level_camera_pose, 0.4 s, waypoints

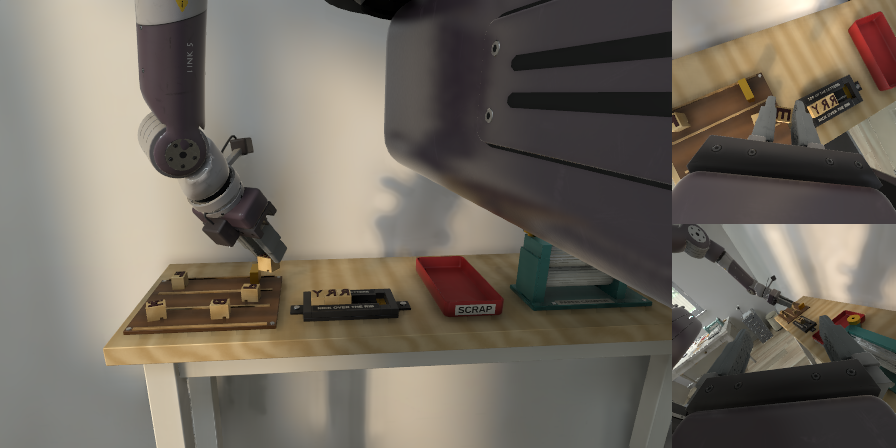R 389 74 472, -95 7 31, 32 33 89, 94. L -103 226 604, 36 77 52, 85 -4 -52, 25. Base. Camera 1119, 0 29 96, 100 1 0
R597518368405507531532533589094 L474556401536577552585496448025 B500500500

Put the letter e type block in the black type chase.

L488556400552576539564495423000 B501499500
